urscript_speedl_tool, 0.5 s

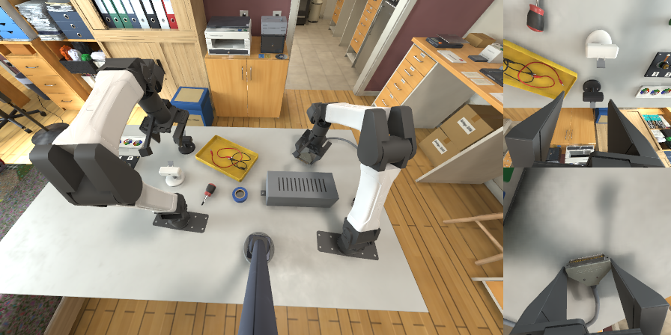R 246 618 470, 4 100 7, -77 -2 64, 75. L -288 436 400, -4 97 26, -98 -9 18, 75. Camera 633, 0 83 56, 100 0 0

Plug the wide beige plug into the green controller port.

speedl(in_tool([0.000, 0.000, 0.000, 0.00, 0.00, 0.00]), a=5) # right
rq_move(56) # right
speedl(in_tool([0.000, 0.000, 0.000, 0.00, 0.00, 0.00]), a=5) # left
rq_move(0) # left
